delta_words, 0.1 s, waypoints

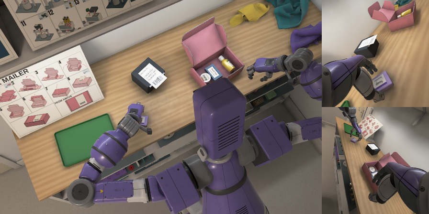R 427 1198 603, 0 100 0, -93 0 37, 31, tips 15 24 124, 23 70 125, 6 70 125, -10 40 67. L -86 1329 459, 0 100 -1, -12 -1 -99, 64, tips 15 -7 124, 24 -87 126, 6 -86 125, -10 -40 66. Base. Camera 1367, 1 93 36, 100 -1 0

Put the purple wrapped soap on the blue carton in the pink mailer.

R away 1 open 1t500500500m500499499r500500500 L down 20 tipaway 0i500500500m500500500r500500500 B500500500
